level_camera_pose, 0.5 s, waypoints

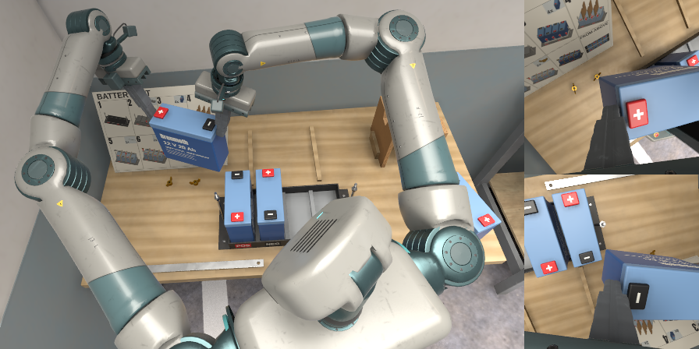R -147 701 600, -22 97 8, -92 -23 32, 0. L -341 697 668, 23 97 -7, 92 -24 -32, 0. Base. Camera 1072, -5 84 55, 100 6 0
R463675400478597508408477532000 L415674417523597493592476468000 B500500500

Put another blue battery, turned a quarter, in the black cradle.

R460671401469595511411468531000 L420670416529595492589470466000 B501511324
